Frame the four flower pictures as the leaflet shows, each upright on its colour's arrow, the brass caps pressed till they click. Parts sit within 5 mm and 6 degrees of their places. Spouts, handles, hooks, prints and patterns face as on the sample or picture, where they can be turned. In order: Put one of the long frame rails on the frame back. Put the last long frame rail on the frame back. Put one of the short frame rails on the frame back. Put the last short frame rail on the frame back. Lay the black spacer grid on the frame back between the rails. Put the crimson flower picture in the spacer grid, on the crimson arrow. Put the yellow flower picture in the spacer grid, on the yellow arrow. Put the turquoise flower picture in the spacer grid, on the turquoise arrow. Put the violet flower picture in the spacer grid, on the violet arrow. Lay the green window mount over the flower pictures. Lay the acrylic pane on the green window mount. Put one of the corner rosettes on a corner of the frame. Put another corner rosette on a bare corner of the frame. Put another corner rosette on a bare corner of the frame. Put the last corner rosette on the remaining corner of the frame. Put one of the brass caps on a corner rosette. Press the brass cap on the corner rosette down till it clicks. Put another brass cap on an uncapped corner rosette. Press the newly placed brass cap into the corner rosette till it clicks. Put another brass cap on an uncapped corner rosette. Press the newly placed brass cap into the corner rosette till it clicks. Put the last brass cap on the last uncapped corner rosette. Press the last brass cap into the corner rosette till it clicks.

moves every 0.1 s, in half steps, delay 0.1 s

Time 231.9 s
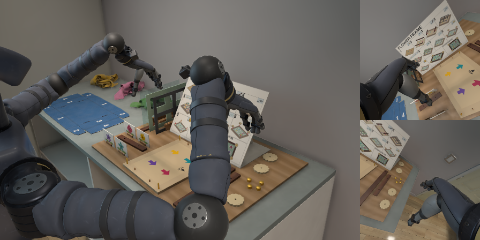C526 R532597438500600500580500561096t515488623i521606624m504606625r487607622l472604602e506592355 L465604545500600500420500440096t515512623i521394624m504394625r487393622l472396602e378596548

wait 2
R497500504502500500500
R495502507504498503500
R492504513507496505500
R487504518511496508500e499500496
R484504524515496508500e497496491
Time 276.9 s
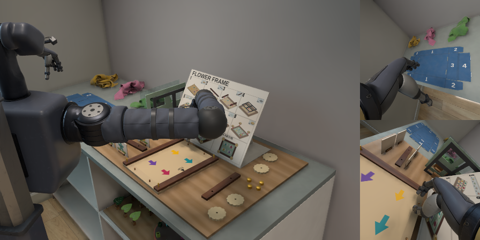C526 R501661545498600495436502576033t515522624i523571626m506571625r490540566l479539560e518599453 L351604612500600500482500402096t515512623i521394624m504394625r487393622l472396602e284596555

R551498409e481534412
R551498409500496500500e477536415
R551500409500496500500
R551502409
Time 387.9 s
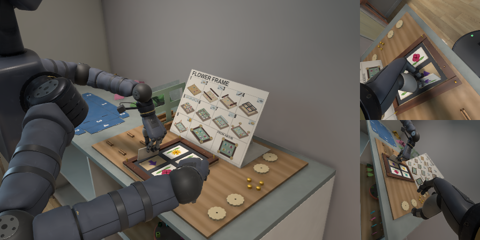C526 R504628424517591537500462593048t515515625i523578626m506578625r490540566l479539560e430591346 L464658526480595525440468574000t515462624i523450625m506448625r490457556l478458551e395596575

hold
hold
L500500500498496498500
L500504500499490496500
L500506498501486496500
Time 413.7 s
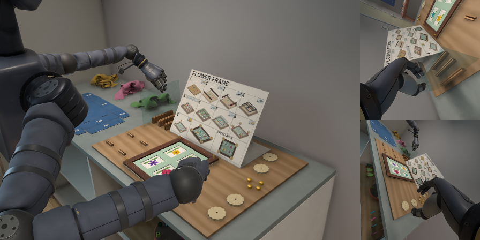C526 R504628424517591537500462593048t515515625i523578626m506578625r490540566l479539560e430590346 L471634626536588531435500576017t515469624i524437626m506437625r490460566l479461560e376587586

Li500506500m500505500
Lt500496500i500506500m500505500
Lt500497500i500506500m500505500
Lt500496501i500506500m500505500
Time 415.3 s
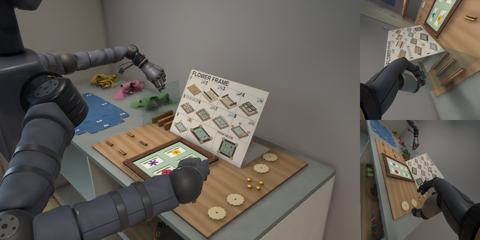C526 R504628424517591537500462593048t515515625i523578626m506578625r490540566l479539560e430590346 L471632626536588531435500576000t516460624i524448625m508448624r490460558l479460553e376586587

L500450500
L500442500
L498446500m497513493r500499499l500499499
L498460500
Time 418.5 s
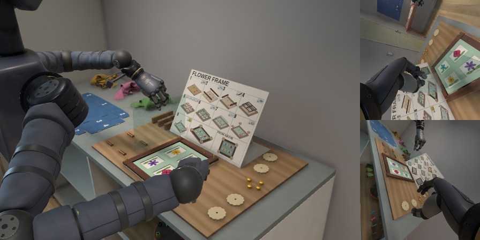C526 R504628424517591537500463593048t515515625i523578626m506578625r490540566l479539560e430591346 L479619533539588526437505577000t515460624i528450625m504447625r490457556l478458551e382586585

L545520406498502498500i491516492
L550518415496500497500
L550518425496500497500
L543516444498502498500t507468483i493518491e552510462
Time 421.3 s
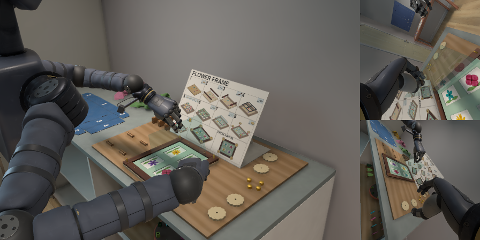C526 R504628424517591537500462593048t515515625i523578626m506578625r490540566l479539560e430590346 L490631516554584507443530577000t514460624i522449626m504448624r490457556l478458551e388600577

L480516523483496489500
L487514516489498492500t505475489i497515493m501511494
L490516513494496497500t502491497i499505498m501504498
L488518514498494500500t500501500i501499500m500499500
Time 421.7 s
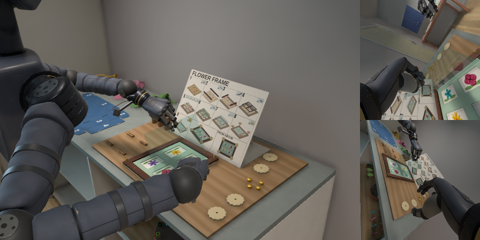C526 R504628424517591537500462593048t515515625i523578626m506578625r490540566l479539560e430590346 L487633519558582502444538573000t514461624i520448626m504448624r490457556l478458551e379603579

L485518518t500502500i501498500m500498500
L483518520t500499500i501500500m500499500
L483518520t500500499i501499500m500498500
L485520518t501503499i500495499m499495500
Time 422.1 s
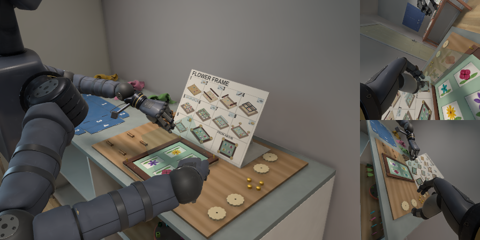C526 R504628424517591537500462593048t515515625i523578626m506578625r490540566l479539560e430590346 L484637523558582503442538572002t514463624i522446626m504446624r490457556l478458551e374604580

L485522518t501512499i501484500m500488500r500500503l500500503
L485522518t502507501i501492500m501495501r500500504l501502505
L485522516t501512500i501491500m502491501r500501504l501503504
L487522516t501508500i500497499r500501503l500502504
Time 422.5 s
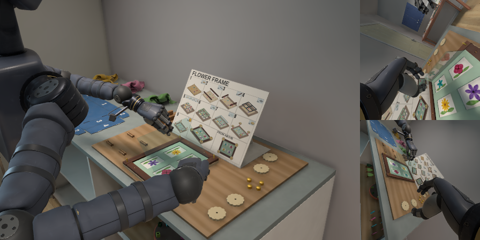C526 R504628424517591537500462593048t515515625i523578626m506578625r490540566l479539560e430590346 L481642527558582503442538572024t515474624i523434626m505437625r490458560l479460555e370604581

L487524516t501510500i500494500m501492500r500503504l500501504
L490526515t500507500m501495500l500500502
L490528513t500506500i501495500m501495500r500501503l501500502
L490528513t500506499i500495500m501494500
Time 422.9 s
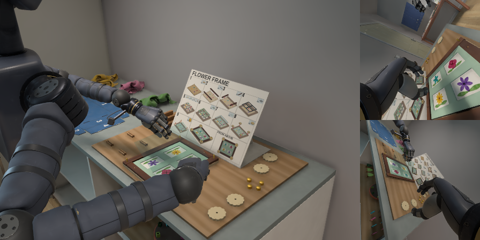C526 R504628424517591537500462593048t515515625i523578626m506578625r490540566l479539560e430590346 L478647530558582503442538572042t516485624i523428625m506428625r490460564l478461559e368603582

L490530511i500496500m500496500
L492530511t499504500i500495500m500495500r500500501
L493532509i500497500
L493532507t499500501
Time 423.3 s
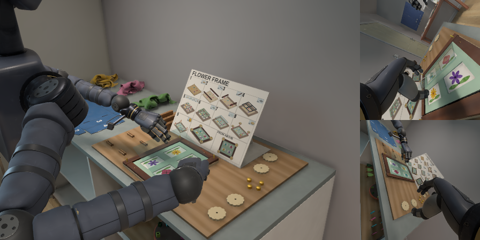C526 R504628424517591537500462593048t515515625i523578626m506578625r490540566l479539560e430590346 L476654532558582503442538572054t515491624i524422625m506422625r490460566l479461560e366603582

L493540507t499497501
L495544505t500496500
L497538504t500495500
L495528505t500495500
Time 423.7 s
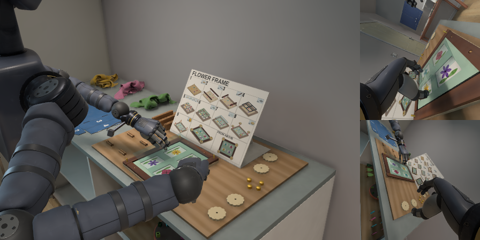C526 R504628424517591537500462593048t515515625i523578626m506578625r490540566l479539560e430590346 L475662534558582503442538572053t515490624i523422625m506421625r490460566l479461560e367603582

L495518507t500495500
L493510507t500495500
L493504509t500496500
L492500511
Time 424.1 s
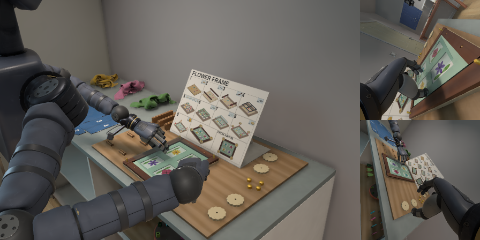C526 R504628424517591537500462593048t515515625i523578626m506578625r490540566l479539560e430590346 L474665535558582503442538572048t515485624i523422625m506421625r490460566l479461560e368601583

L490500511
L490500511
L490500511
L492500511
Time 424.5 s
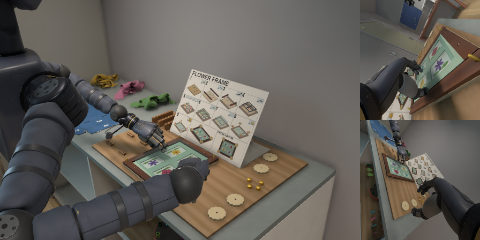C526 R504628424517591537500462593048t515515625i523578626m506578625r490540566l479539560e430590346 L472665538558582503442538572046t515483624i523422625m506421625r490460566l479461560e368598585

L493500509t500502500
L495500505
hold
hold
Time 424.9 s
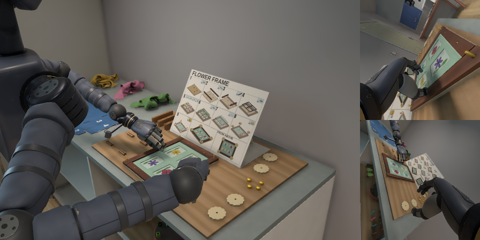C526 R504628424517591537500462593048t515515625i523578626m506578625r490540566l479539560e430590346 L471665539558582503442538572047t515484624i523422625m506421625r490460566l479461560e368596586

hold
L500492500
L500482500t501502500
L500478500t500501500
L500480500
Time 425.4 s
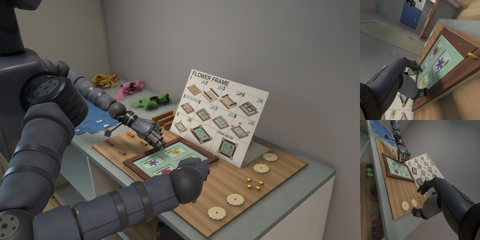C526 R504628424517591537500462593048t515515625i523578626m506578625r490540566l479539560e430590346 L471662539558582503442538572048t515485624i523422625m506421625r490460566l479461560e367595586

L500488500
L500494500
hold
hold
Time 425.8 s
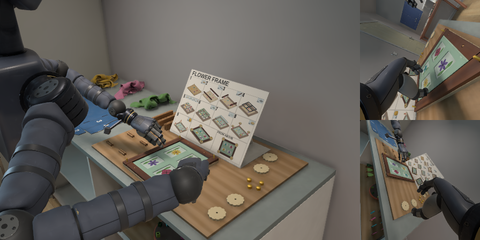C526 R504628424517591537500462593048t515515625i523578626m506578625r490540566l479539560e430590346 L471660539557582503442538572048t515485624i523422625m506421625r490460566l479461560e366595586

hold
B500500508
B500500522
R500500502 L498500502 B500500539
B500500552
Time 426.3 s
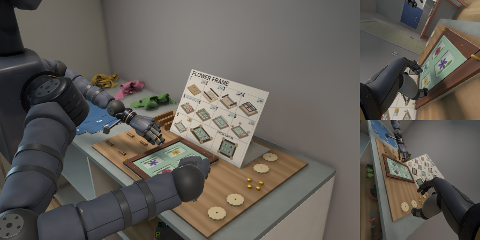C526 R506628431515591538494462592048t515515625i523578626m506578625r490540566l479539560e436590350 L466660544557582506438538569048t515485624i523422625m506421625r490460566l479461560e359594585

R499498504 L497500504 B500500563
R499498504 B500500570
B500500573
L500500500 B500500571
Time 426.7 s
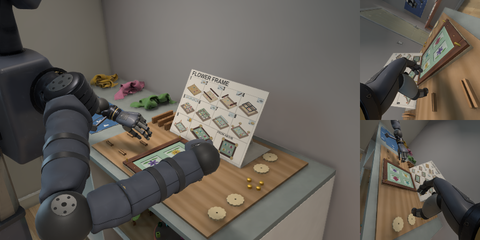C526 R508628454508591540478462590048t515515625i523578626m506578625r490540566l479539560e456590363 L449660558555582516427538557048t515485624i523422625m506421625r490460566l479461560e333594579

B500500566
B500500558
B500500547
R500500498 B500500533
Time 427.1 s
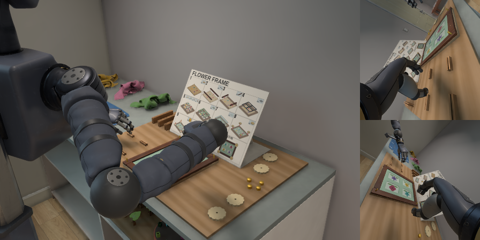C526 R506628478501591541462463585048t515515625i523578626m506578625r490540566l479539560e471590379 L429660570551582526418538542048t515485624i523422625m506421625r490460566l479461560e312594570

L502500498 B500500517
R503500496
L502500498
R500500498
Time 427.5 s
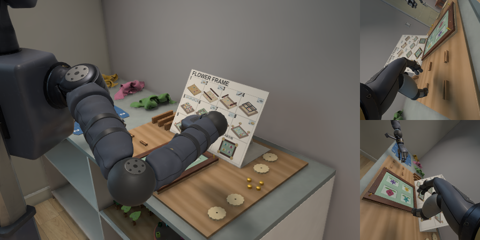C526 R505628484499591541458463583048t515515625i523578626m506578625r490540566l479539560e474590381 L424660572550582528416538539048t515485624i523422625m506421625r490460566l479461560e309594567

hold
R498500500
hold
hold
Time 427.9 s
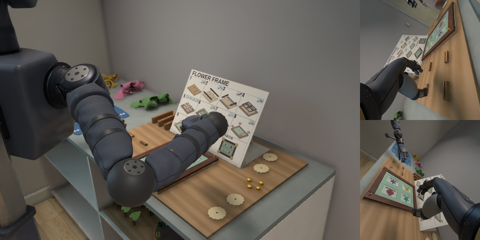C526 R505628483499591541458462583048t515515625i523578626m506578625r490540566l479539560e473590381 L424660572550582528416538539048t515485624i523422625m506421625r490460566l479461560e309594567

R500502498i500501500m500501500
R505508493498498500500t500491500i500510500m500509500
R511520483494498499500
R519538471488496500500
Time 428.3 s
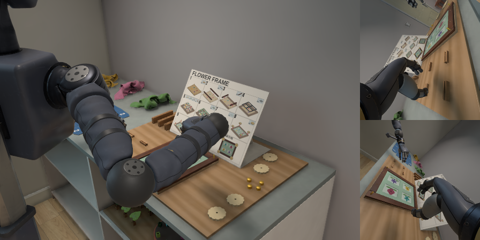C526 R506630482499592539457464583062t515508625i523586626m506586626r490540566l479539560e473590381 L424660572550582528416538539048t515485624i523422625m506421625r490460566l479461560e309594567

R527554456482494499500
R533564446478492497500
R535570443478492497500
R535570443478492499500
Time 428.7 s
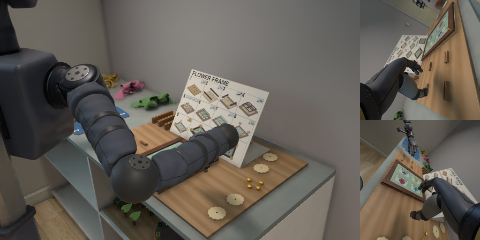C526 R513645469498597524452478585066t515506625i523588626m506587625r490540566l479539560e476588382 L424660572550582528416538539048t515485624i523422625m506421625r490460566l479461560e309594567

R533570442476494498500
R533568446478494497500
R532564448480494497500
R530558452480494497500
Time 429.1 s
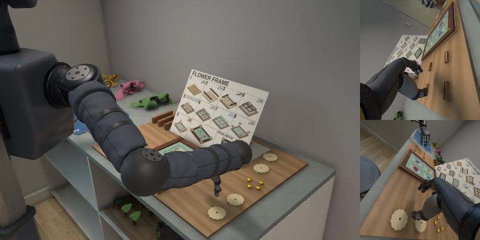C526 R519658458498599510448490585066t515506625i523588626m506587625r490540566l479539560e482586385 L424660572550582528416538539048t515485624i523422625m506421625r490460566l479461560e309594567

R525550457482496497500e518500513
R517538470488498498500e511506510
R511524481492498497500
R505510491
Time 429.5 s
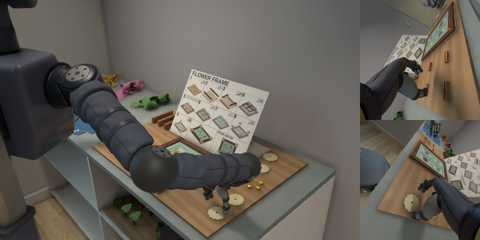C526 R524666451500600501446499584066t515506625i523588626m506587625r490540566l479539560e485586387 L424660572550582528416538539048t515485624i523422625m506421625r490460566l479461560e309594567

hold
hold
R496514501
R493526503498500502500
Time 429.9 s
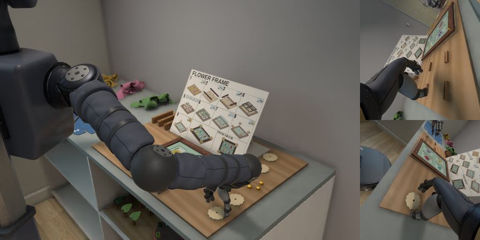C526 R523668450500600500446500584066t515506625i523588626m506587625r490540566l479539560e485587387 L424660572550582528416538539048t515485624i523422625m506421625r490460566l479461560e309594567

R495528503
R500522502
R500516500
R500510500
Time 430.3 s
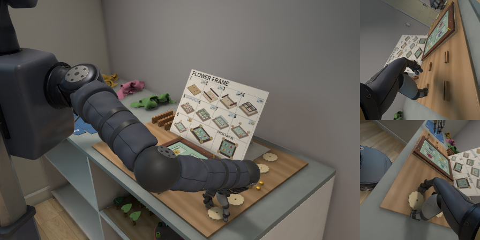C526 R523673451499600499446500584066t515506625i523588626m506587625r490540566l479539560e486588389 L424660572550582528416538539048t515485624i523422625m506421625r490460566l479461560e309594567

hold
R500504500
hold
Rt500504500i500496500m500495501
hold
R500504498i500496500m500495500
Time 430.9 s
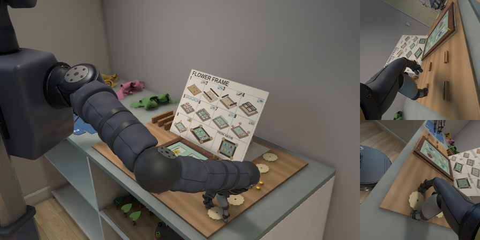C526 R523673451499600500446500584063t515507625i523586626m507586625r490540566l479539560e486589389 L424660572550582528416538539048t515485624i523422625m506421625r490460566l479461560e309594567

Rt500504500i500496500m499495500
Ri500496500m499495500
Ri500496500
Rt500504500i500495500m500495500
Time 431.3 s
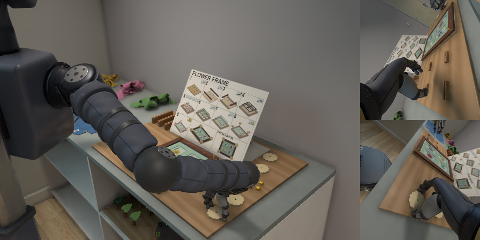C526 R523673451499600500446500584057t515510625i523580626m506584626r490540566l479539560e486589389 L424660572550582528416538539048t515485624i523422625m506421625r490460566l479461560e309594567

Rt500499500i500500499
Ri500501500m500495500
Ri500501500
Rm500495500
hold
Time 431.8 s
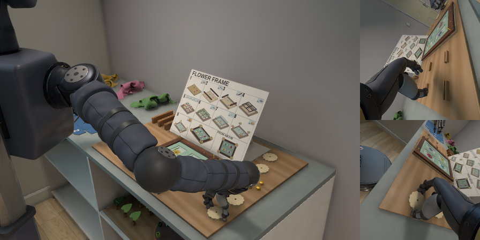C526 R523673452499600500446500584058t515509625i524581626m507584626r490540566l479539560e486589389 L424660572550582528416538539048t515485624i523422625m506421625r490460566l479461560e309594567

Rt500501500i500499500m500499500
Rt500506500i500497500m499497500r500500499l500501499
Rt500510499i500495499m499494499r500500497l501500497
Rt500512499i500495499m499493499l501500497
R501500496t501512499i499493499m500493499r500500497l501501497
R500494498t501512499i499491500r500500497l501500497
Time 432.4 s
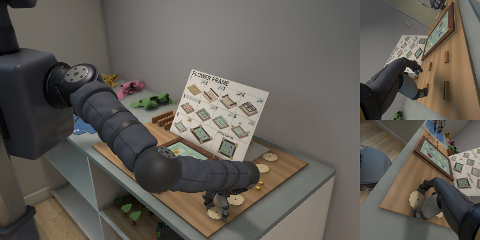C526 R523673451500600499446500584053t515512624i524580625m506580625r490540562l479540556e486588389 L424661572550582528416538539048t515485624i523422625m506421625r490460566l479461560e309594567

R495482503r500500497l500500498
R484470514i499491499r500500497l500500498
R463468529500498500500
R442470546500496500500r500501497l500501498
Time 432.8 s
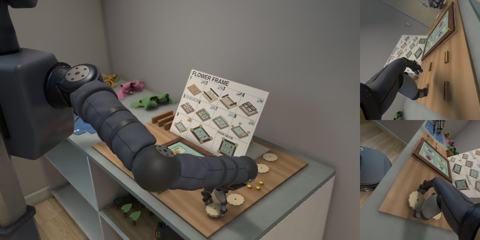C526 R519668454500600499446500584052t515512624i524579625m506580625r490540559l479540554e485586387 L424660572550582528416538539048t515485624i523422625m506421625r490460566l479461560e309594567

R428472558500494500500
R423474563500494500500e500492498
R421476565502494500500i499492499r499501499l500501499
R422476563502494500500
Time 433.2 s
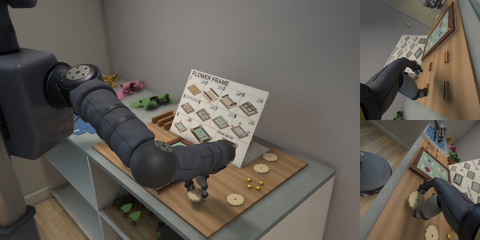C526 R504663467500600499442501582052t515512624i524579625m506580625r490541557l478541552e485583387 L424660572550582528416538539048t515485624i523422625m506421625r490460566l479461560e309594567

R424476561500494500500
R428476560500494500500r500502499l500501499
R433478554e541472533
R438478549502496502500e548460540
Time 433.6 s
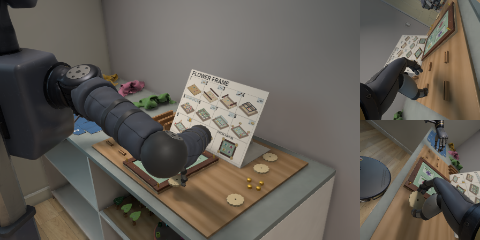C526 R488658479501600499439501579052t515512624i524579625m506580625r490543556l478542551e492578391 L424661572550582528416538539048t515485624i523422625m506421625r490460566l479461560e309594567

R449482541502496502500e546460542
R465488529e533472533
R481494515500498500500
R491498505
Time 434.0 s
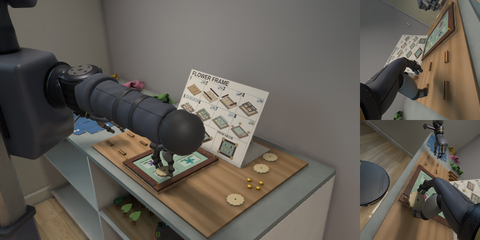C526 R480655486500600499437501578052t515512624i524579625m506580625r490543556l478542551e500572399 L424661572550582528416538539048t515485624i523422625m506421625r490460566l479461560e309594567

hold
hold
hold
R496508497
R491516493e504494503
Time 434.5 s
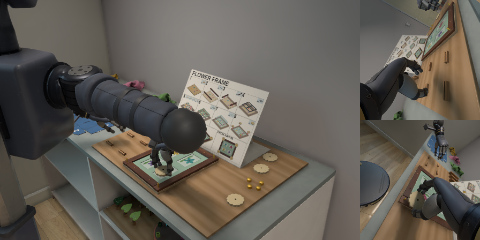C526 R479655486500600499437500578052t515512624i524579625m506580625r490543556l478542551e500572399 L424660572550582528416538539048t515485624i523422625m506421625r490460566l479461560e309594567

R480528485502500500500e509484509
R475534480e512480514
R480532483e515482519
R489526490e515490523
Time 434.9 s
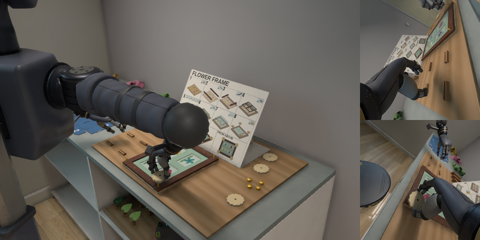C526 R476661483500600500437500578052t515512624i524579625m506580625r490543556l478542551e503568402 L424660572550582528416538539048t515485624i523422625m506421625r490460566l479461560e309594567

R496520497e515494521
R500514500e511496518
R500510500e510498516
R500506500e506498511
